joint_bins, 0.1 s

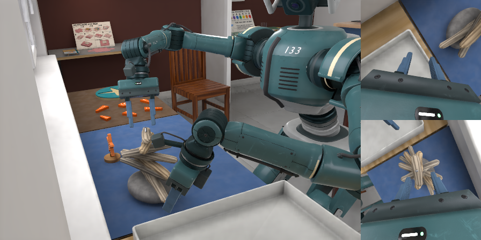R joints 103 25 -98 79 -67 68 -26, 549 -34 214, 9 40 -91, 97 -23 0, 50. L joints 59 45 -52 95 -109 80 -5, 553 205 111, 31 -30 -90, -70 -71 0, 44. Torso joints 320. Base. Camera 743 766 538, -33 -87 -37, -93 38 -5

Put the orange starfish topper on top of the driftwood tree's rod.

130 130 128 120 129 141 115 130 128 128 128 128 128 128 128 103 128 128 128 128
